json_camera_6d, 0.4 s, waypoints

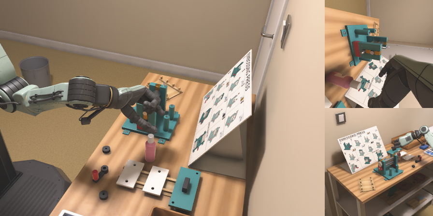R -19 37 955, 77 61 20, 26 -57 78, 46, tips 20 11 149, 19 101 150, 8 53 90, -14 48 80. Camera 774, 5 -79 -61
{"arm": {"position": [-0.019, 0.037, 0.955], "rotation": [-0.586, 0.546, 0.599, 0.259, -0.575, 0.777], "gripper": 0.046, "thumb": [0.020, 0.011, 0.149], "index": [0.019, 0.101, 0.150], "middle": [0.008, 0.053, 0.090], "ring": [-0.014, 0.048, 0.080]}}

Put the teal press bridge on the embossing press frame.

{"arm": {"position": [0.020, 0.129, 0.908], "rotation": [-0.586, 0.537, 0.607, 0.276, -0.572, 0.773], "gripper": 0.037, "thumb": [0.020, 0.018, 0.149], "index": [0.020, 0.091, 0.150], "middle": [0.008, 0.053, 0.089], "ring": [-0.014, 0.048, 0.080]}}
